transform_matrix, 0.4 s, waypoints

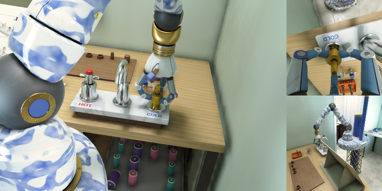R 443 -194 924, 0 0 -100, 69 72 0, 28, tips 0 -22 131, 19 10 132, -19 11 132. Base. Camera -282 -191 1372, 85 4 -52, 11 -99 10
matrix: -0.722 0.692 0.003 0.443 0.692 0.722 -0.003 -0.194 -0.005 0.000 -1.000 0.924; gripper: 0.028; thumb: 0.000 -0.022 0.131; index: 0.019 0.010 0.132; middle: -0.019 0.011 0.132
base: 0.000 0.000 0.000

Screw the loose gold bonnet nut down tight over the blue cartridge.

matrix: -0.494 0.869 0.004 0.444 0.869 0.494 -0.004 -0.194 -0.005 0.001 -1.000 0.925; gripper: 0.031; thumb: 0.000 -0.023 0.131; index: 0.020 0.011 0.132; middle: -0.019 0.012 0.132
